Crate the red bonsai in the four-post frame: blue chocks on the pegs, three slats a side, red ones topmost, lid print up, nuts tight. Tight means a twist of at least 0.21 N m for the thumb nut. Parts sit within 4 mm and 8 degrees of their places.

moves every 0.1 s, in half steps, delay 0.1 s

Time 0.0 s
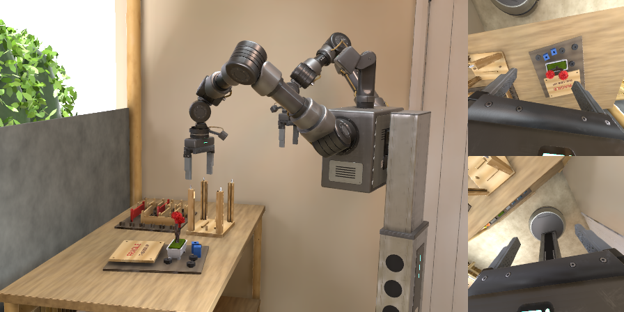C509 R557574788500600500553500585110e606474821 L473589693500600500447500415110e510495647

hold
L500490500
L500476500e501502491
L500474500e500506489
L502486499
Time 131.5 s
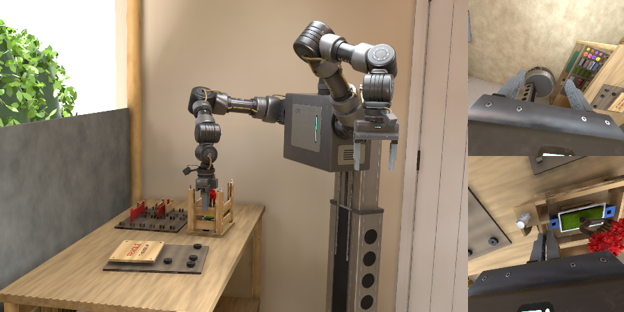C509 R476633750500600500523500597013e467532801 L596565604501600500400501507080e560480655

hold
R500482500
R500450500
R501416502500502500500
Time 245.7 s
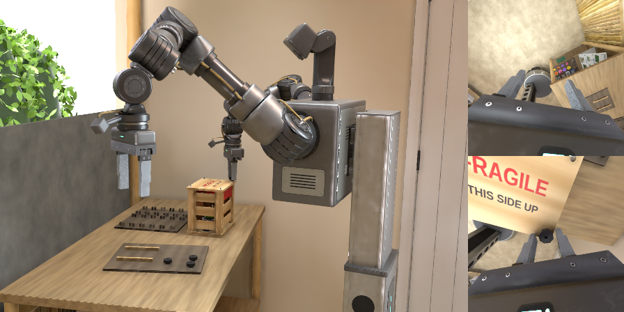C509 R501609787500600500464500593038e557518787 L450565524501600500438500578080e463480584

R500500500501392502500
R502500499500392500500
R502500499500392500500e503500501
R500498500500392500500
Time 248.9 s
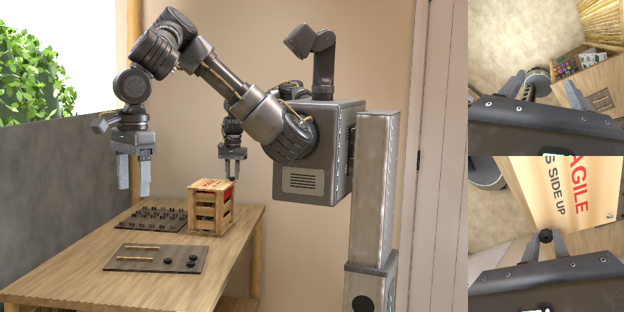C509 R501609787500600500413500549026e558522788 L450565524501600500438501578080e463480584

R500500500500610500500
R500500500500608500500e500500500
R500498500500608500500e499488496
R500498500500608500500
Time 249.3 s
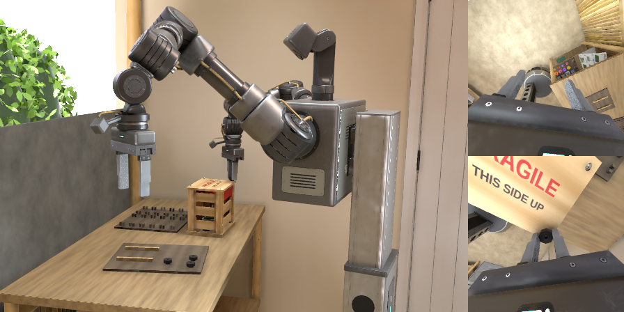C509 R501609787500600500462500592026e559522789 L450565524501600500438501578080e463479584

R500498500500610500500
R500498500500610500500e500498500
R500498500500608500500
R500498500500602500500e497498499
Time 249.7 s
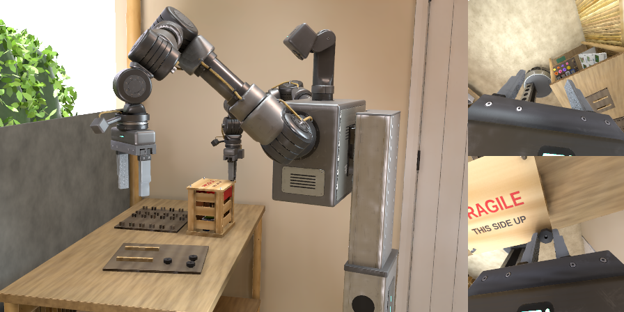C509 R501609787500600500536500593026e559522789 L450565524501600500438501578080e463479584

R500498500500568500500
hold
hold
hold
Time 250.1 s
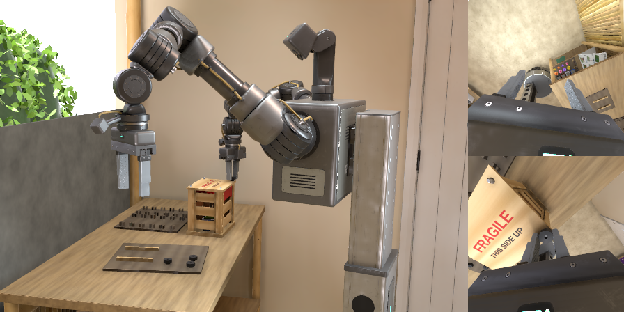C509 R501609787500600500569500572026e559523789 L450565524501600500438501578080e463479584

R500498500500458500512
R500498500502416499500
R500498500502392499500e493484494
R500498500500390500500
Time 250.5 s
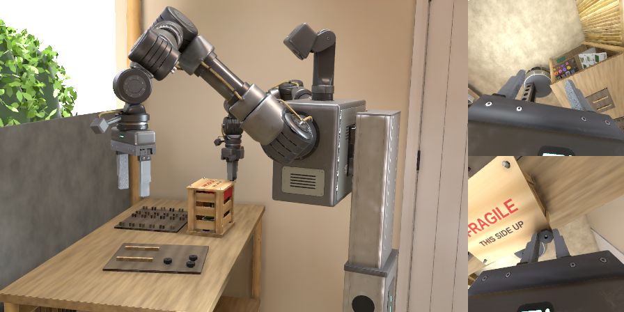C509 R501609787500600500539500592035e559522789 L450565524501600500438501578080e463479584

R502500499500390500500
R502500499500392500500e496486495
R500500500500390500500
R500500500500390500500
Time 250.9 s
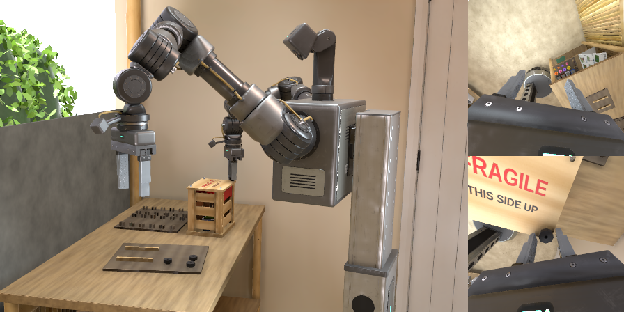C509 R501609787500600500455500589038e558518787 L450565524501600500438501578080e463479584

R500500500502390499500
R500500500502392499500
R500500500500392500500
R500500500500392500500e503506503
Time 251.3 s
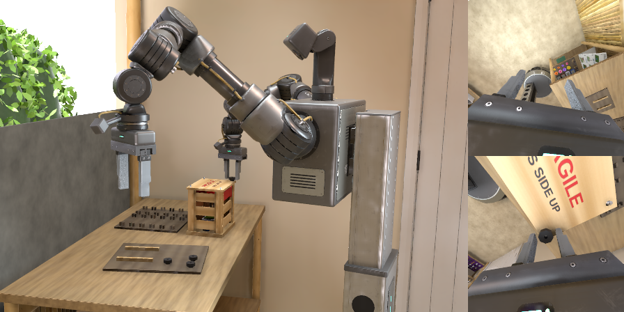C509 R501609787500600500406500533038e557516787 L450565524501600500438501578080e463479584

R502500499500392500500
R502500499500392500500
R500500500500392500500
R500498500500392500500e503508503
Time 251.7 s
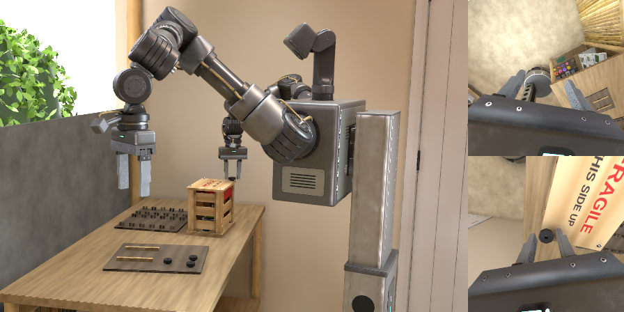C509 R501609787500600500409500459038e558517787 L450565524501600500438501578080e463479584

R500498500500392500500
R500500500500392500500
R500500500500390500500e500500500
R500500500500390500500
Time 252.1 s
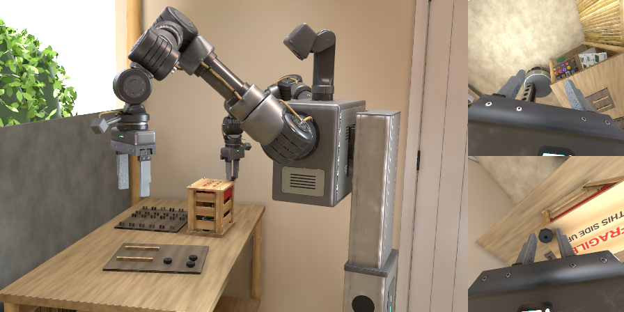C509 R501609787500600500461500408038e558517787 L450565524501600500438501578080e463480584

R500500500500390500500
R500500500500406500462e501504502
R500500500500472500500
R501500502500548500500
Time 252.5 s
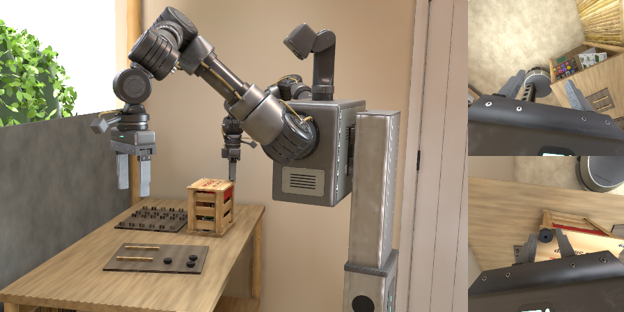C509 R501609787500600500516500401037e558518787 L450565524501600500438500578080e463479584

R500500500500590500500
R500500500500600500500
R502500499500600500500
R502500499500600500500
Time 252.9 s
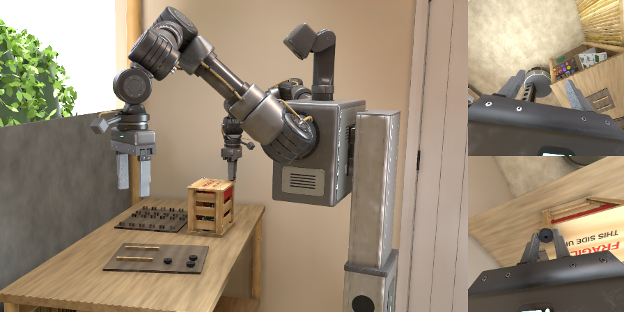C509 R501609787500600500453500412027e559521788 L450565524501600500438501578080e463479584

R500500500500600500500
R500500500500600500500e497500499
R500500500500600500500e499488496
R500500500500596500500
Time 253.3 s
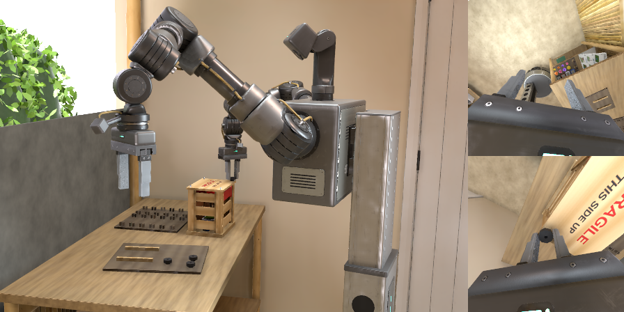C509 R501609787500600500407500462027e558522788 L450565524501600500438500578080e463480584

R500500500500584500500
R500500500500568500500
R500500500500560500500e500498500
R500500500500558500500e499486496
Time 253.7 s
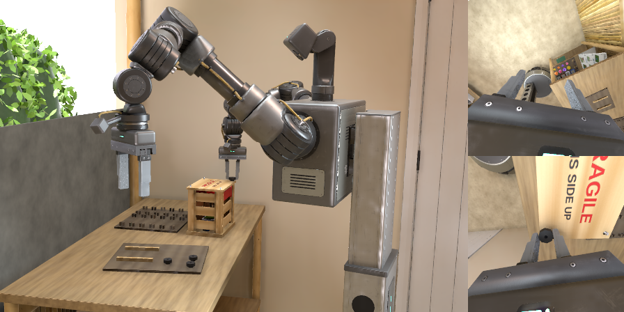C509 R501609787500600500401500513027e559523789 L450565524501600500438500578080e463480584

R500500500500558500500
R500500500500556500500
R500500500500556500500
R500500500500556500500
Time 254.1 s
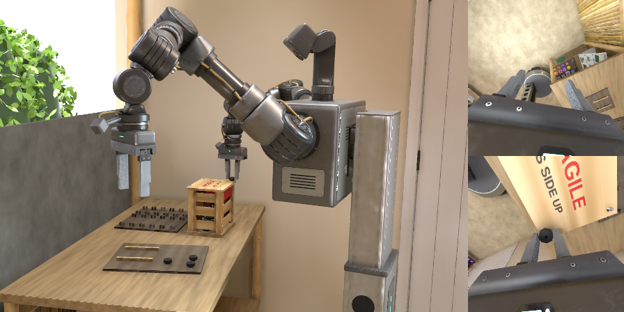C509 R501609787500600500414500551027e559522789 L450565524501600500438501578080e463480584

R500500500500558500500
R500500500500558500500e499492498
R500500500500556500500e499484496
R500500500500556500500
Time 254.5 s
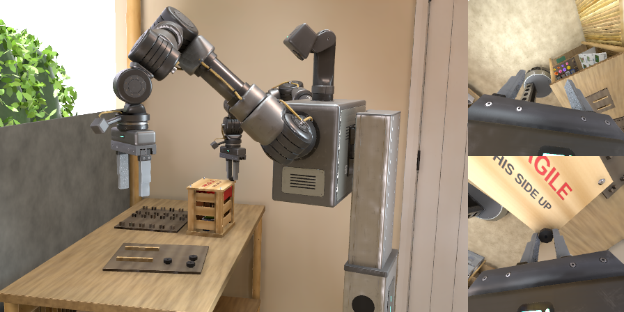C509 R501609787500600500437500578027e559523789 L450565524501600500438500578080e463480584

R500500500500558500500
R500500500500558500500
R500500500500556500500
R500500500500552500500e500500500
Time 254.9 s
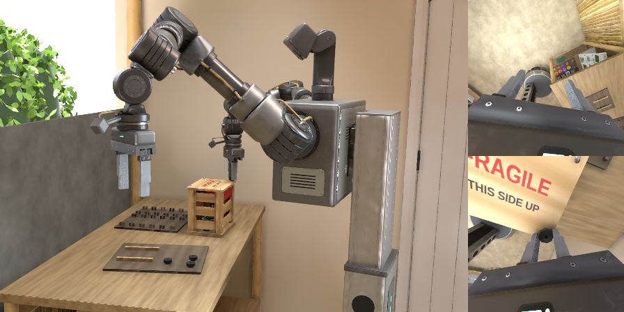C509 R501609787500600500477500597027e559523789 L450565524501600500438501578080e463480584

R500500500500534500500
hold
hold
R500500500500500500500
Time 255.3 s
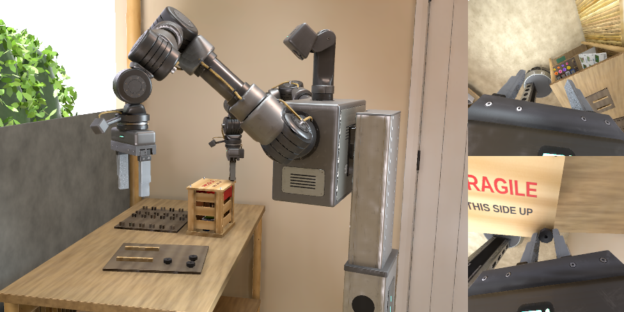C509 R501609787500600500492500600027e559523789 L450565524501600500438501578080e463479584

hold
R500500500500480500510
R500500500500442500500
R500500500500412500500
R500500500500402500500
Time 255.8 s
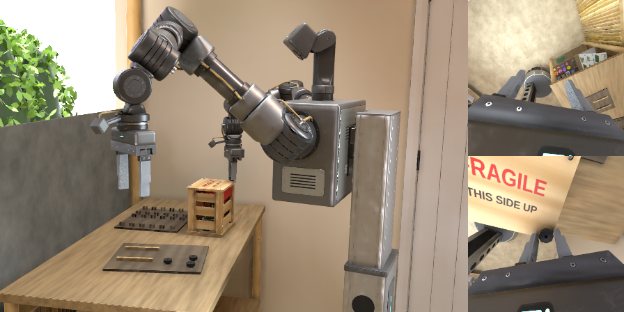C509 R501609787500600500460500592037e559522789 L450565524501600500438501578080e463480584

R500498500500400500500e496486495
R500498500500402500500
R500500500500432500462
R502500499500488500500
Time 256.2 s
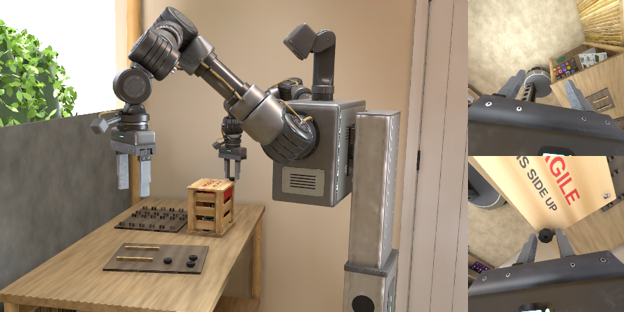C509 R501609787500600500414500550037e558520788 L450565524501600500438501578080e463480584

R500500500500534500500
R500500500500552500500
R500500500500554500500e500500500
R500500500500554500500
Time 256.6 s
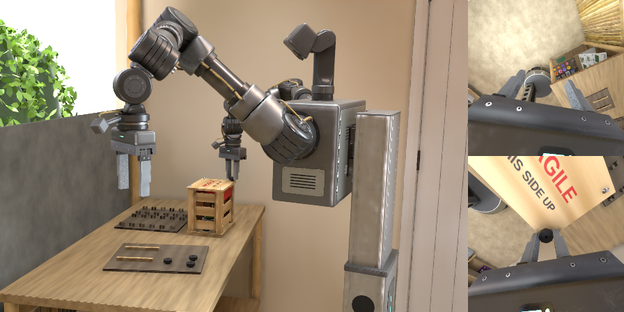C509 R501609787500600500431500573027e558521788 L450565524501600500438501578080e463480584

R500500500500552500500
R500500500500552500500
R500500500500544500500
R500500500500532500500
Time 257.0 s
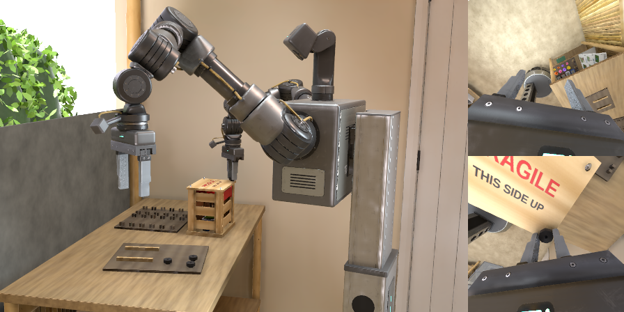C509 R501609787500600500461500592027e558522788 L450565524501600500438501578080e463480584

R500500500500522500500
R500500500500498500500
hold
hold
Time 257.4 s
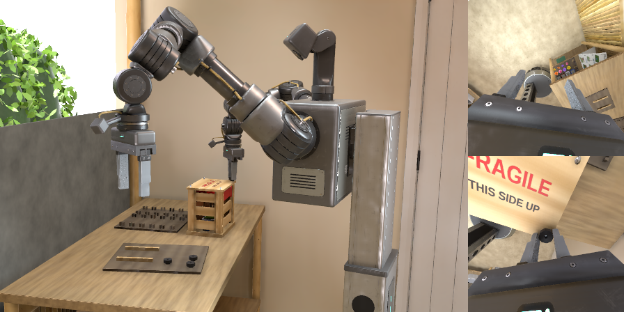C509 R501609787500600500465500594027e559522789 L450565524501600500438500578080e463480584

hold
hold
R500500500500530500500
R500500500500562500500e499492498
R500500500500580500500
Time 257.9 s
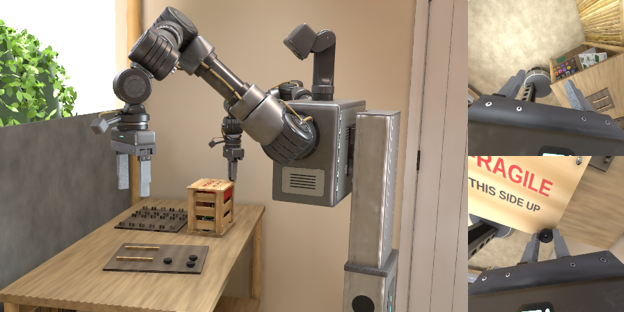C509 R501609787500600500477500597027e559522789 L450565524501600500438501578080e463480584

R500500500500576500500
R500500500500552500500
Re499494498
hold
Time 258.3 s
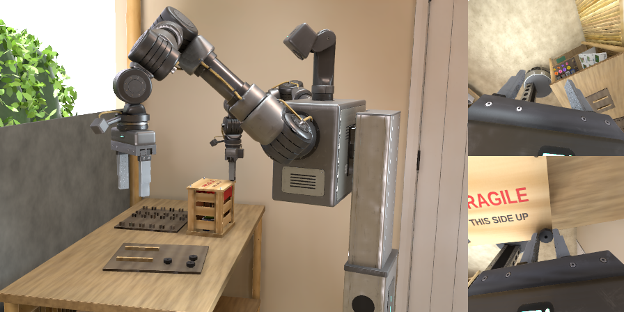C509 R501609787500600500518500598027e559522789 L450565524501600500438501578080e463480584

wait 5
R500502500
hold
hold
R500502500500502500510
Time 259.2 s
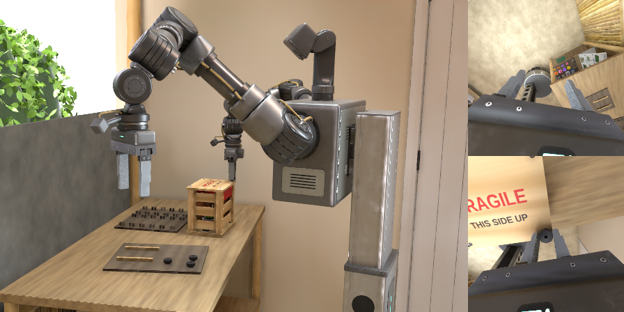C509 R501609787500600500519500598027e558521788 L450565524501600500438500578080e463480584

hold
hold
hold
R499484498
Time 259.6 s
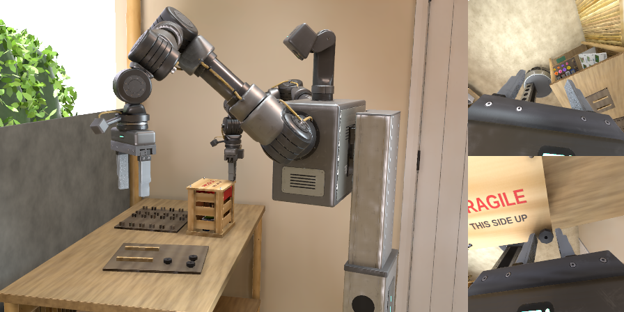C509 R501609787500600500520500598037e558522788 L450565524501600500438501578080e463480584

R497460493e502470493
R490450467500496500500e495458487
R482466430500490500500e478466483
R475486400500486500500e462480480
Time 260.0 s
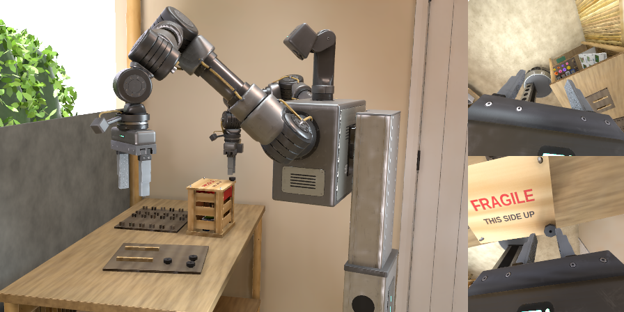C509 R499602781500600500517500599037e557516786 L450565524501600500438501578080e463480584

R471494389500486500500e452484475
R471498389500486500500
R471498389500486500500
R471498389497484499500
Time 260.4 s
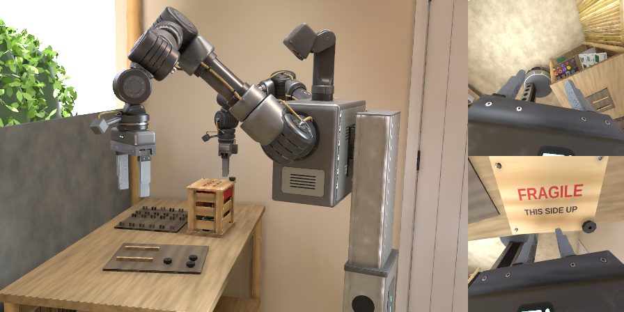C509 R493601761500600500508500600037e549513782 L450565524501600500438501578080e463480584

R471502389497484499500
R471510389498484501500e428496450
R471516389500486500500e426498447
R472526391500486500500e425506443
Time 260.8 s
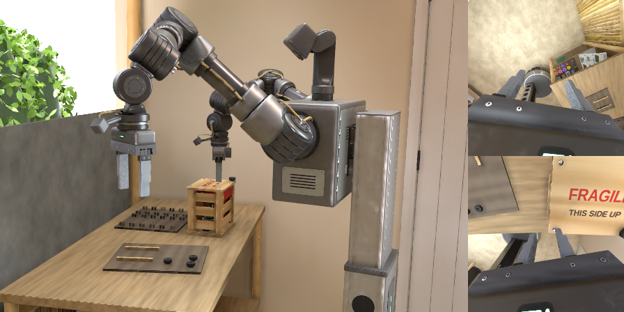C509 R487603736500600500496500600037e532512771 L450565524501600500438501578080e463480584

R473536395500486500500e424520441
R472546397498486501500e425530437
R474554403498486501500e428538433
R475558407498488501500e434542433
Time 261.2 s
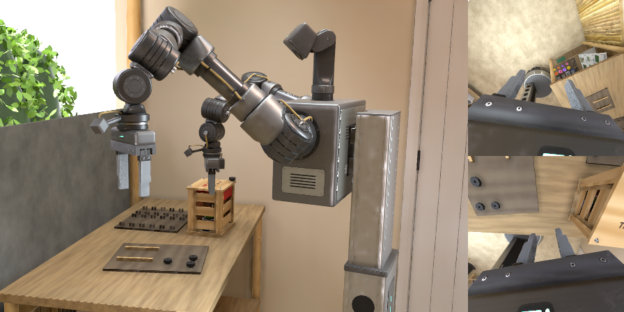C509 R481612715500600500486500599037e516517758 L450565524501600500438501578080e463480584

R476562409498488501500e437546430
R476564409500488500500
R476564409500488500500
R476564409500488500500
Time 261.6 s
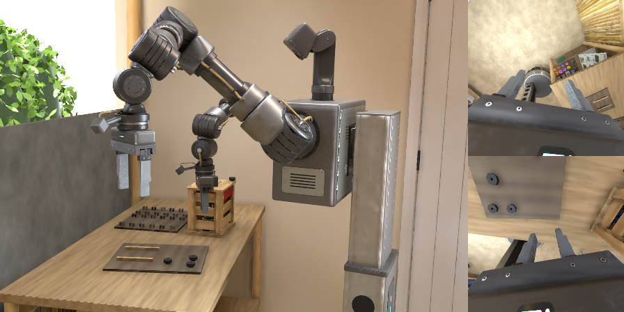C509 R476624696501600500478500598037e504527743 L450565524501600500438501578080e463479584

R476564409499488503500
R477564412499488503500
R480566418501488502500e469548413
R484566435500490500500
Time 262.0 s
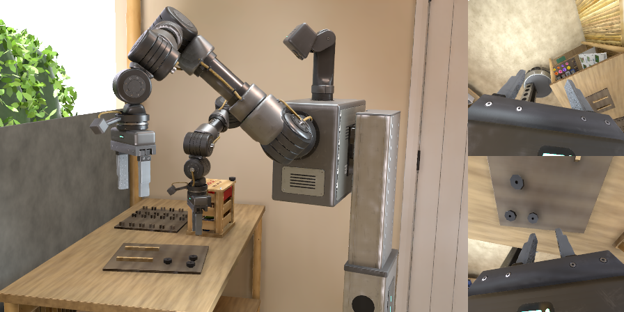C509 R472636680500600500471500596037e497536730 L450565524501600500438501578080e463479584

R490560461
R494544485
hold
R501504502
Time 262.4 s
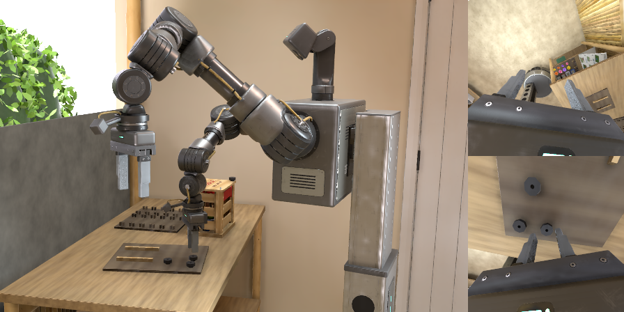C509 R470647673501600500468500595037e494545719 L450565523501600500438500578080e463479584

hold
hold
hold
hold
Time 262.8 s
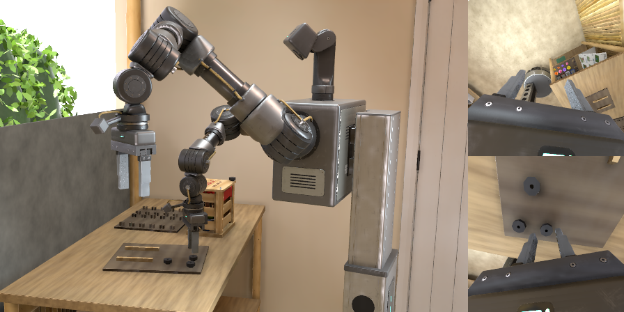C509 R470647673501600500468500595037e494545719 L450565524501600500438500578080e463479584

R499516503
R499534503501498502500
R500540500
R500534500
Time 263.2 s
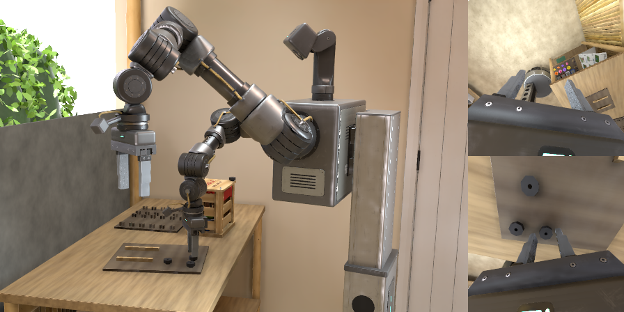C509 R470652673500600500467500594037e494549718 L450565524501600500438501578080e463479584

R500522500
hold
hold
R503500501500500500462
hold
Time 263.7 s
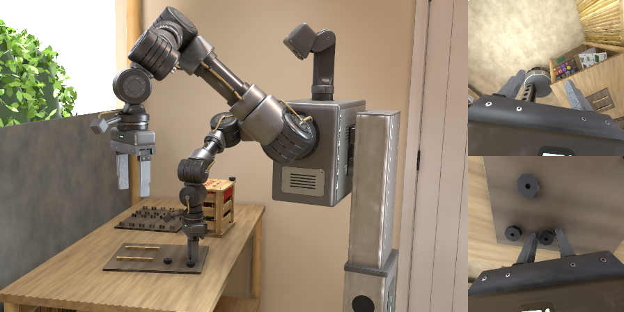C509 R470655673500600500467500594037e494552718 L450565524501600500438500578080e463479584

R500500500
hold
hold
hold
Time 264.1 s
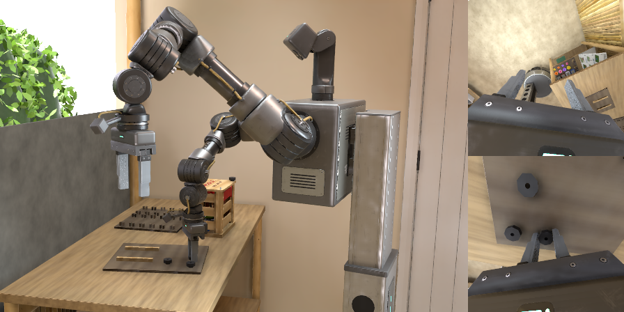C509 R470655673500600500467500594026e494552718 L450565524501600500438501578080e463479584

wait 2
R500472500
R501446504e501454513
R507430525500492500500e503436531
R514430548500482500500
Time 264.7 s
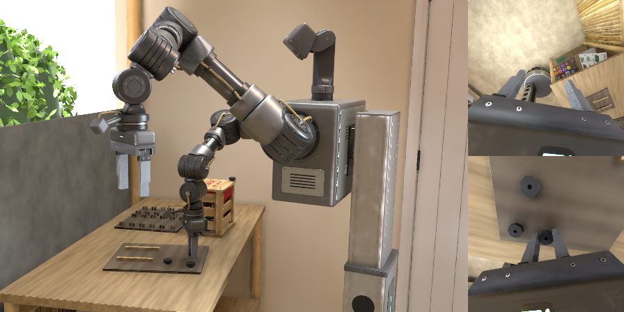C509 R470648674500600500466500594026e495544721 L450565524501600500438501578080e462479584

R521432571500472500500
R523438583499468498500
R524440591499466498500
R523442590499466498500e542436576
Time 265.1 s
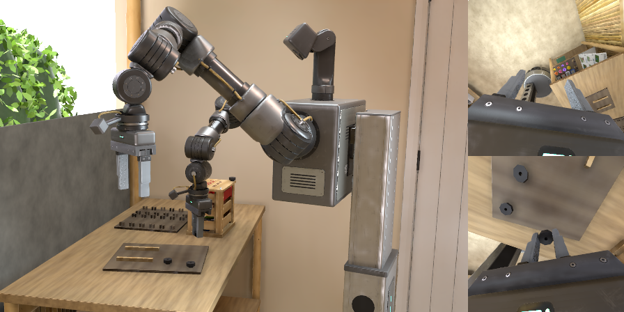C509 R474635689500600500449500586026e500532737 L450565524501600500438501578080e463479584

R525440589502464499500
R525440589502464499500
R526440591500466500500
R527442593500466500500
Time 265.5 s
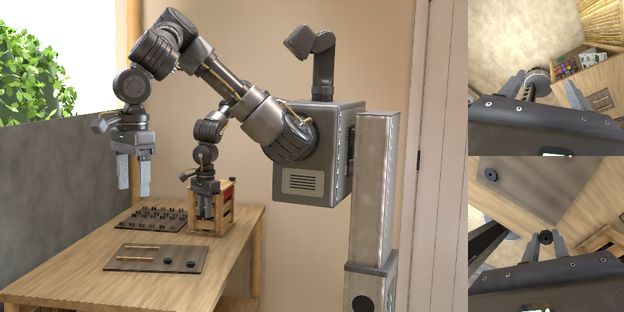C509 R478624704500600500431500573026e508522747 L450565524501600500438500578080e463480584

R526442591500466500500
R526440591502466499500e565448554
R525440589501466497500e568448549
R524440587499466498500e570454544
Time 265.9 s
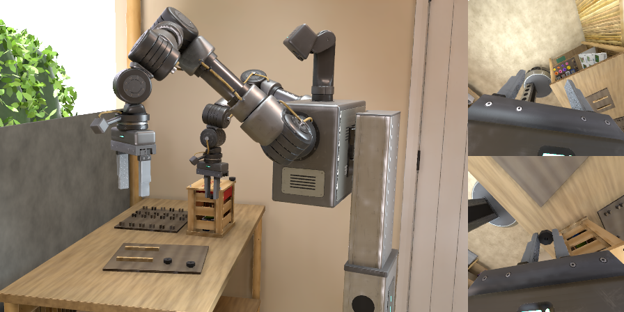C509 R484611725499600500414500552026e525509764 L450565524501600500438501578080e463479584

R523442588500466500500e571460541
R521448584500468500500
R518472566502474499500e546494532
R512498543502484499500e525518527
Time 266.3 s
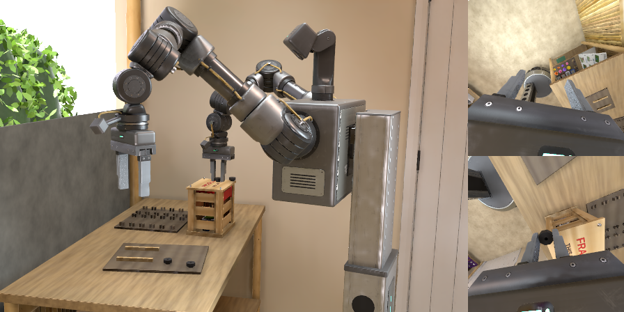C509 R489600742500600499405500531026e538504772 L450565524501600500438500578080e463479584

R505508519502492499500e511520517
hold
hold
hold
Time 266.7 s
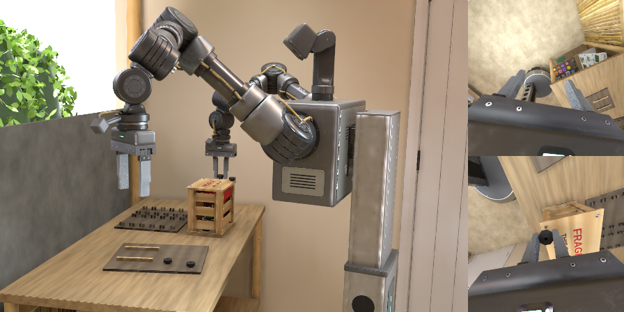C509 R490600746500600500403500525026e539506774 L450565524501600500438501578080e463480584

R500500500
R500510500
R500524500
R500534500
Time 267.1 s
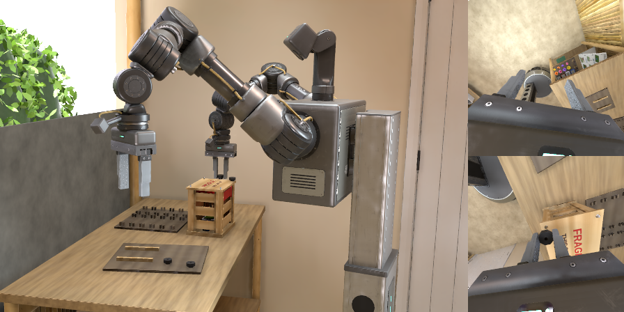C509 R490602746500600500403500525026e538508774 L450565524501600500438500578080e463480584

R500536500
R502532499
R502524499
R500514500
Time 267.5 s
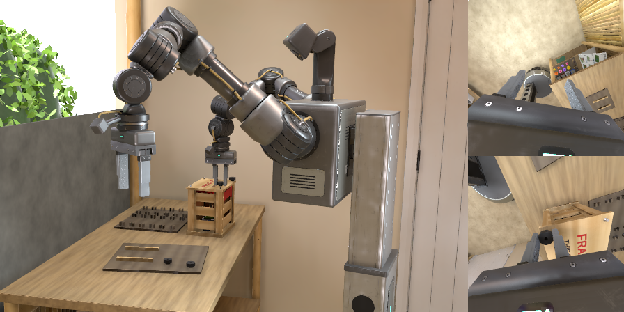C509 R490608746500600500403500525026e537511775 L450565524501600500438501578080e463480584

R500506500
hold
hold
R500502500498542501500
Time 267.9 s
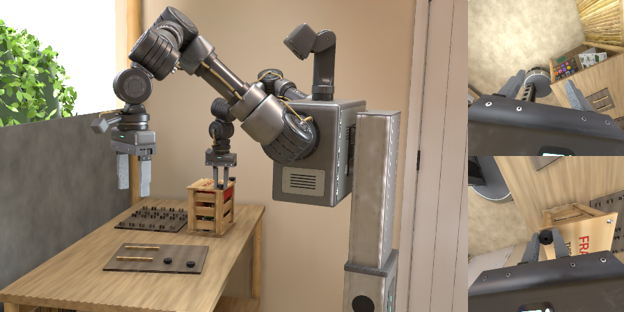C509 R490610746500600500403500525026e537513775 L450565524501600500438500578080e463480584

R500502500498586501500e501508504
R500502500500610500500
R500502500500610500500
R500502500500584500500
